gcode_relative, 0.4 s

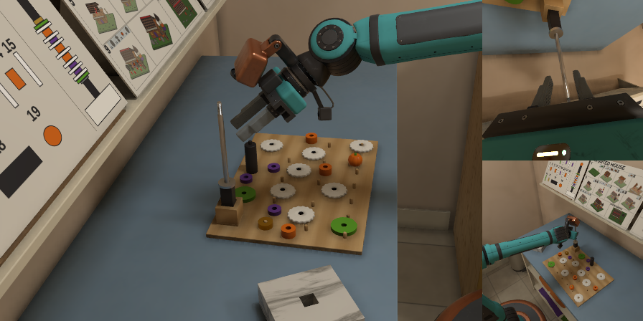R 673 44 1031, 74 35 -58, -43 90 0, 40. Camera 423 1002 1564, 22 -83 -52, -97 -22 -7

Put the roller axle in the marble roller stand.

G91 G1 X22.6 Y12.0 Z-2.0 A0.3 B-0.3 C0.5 S40.2
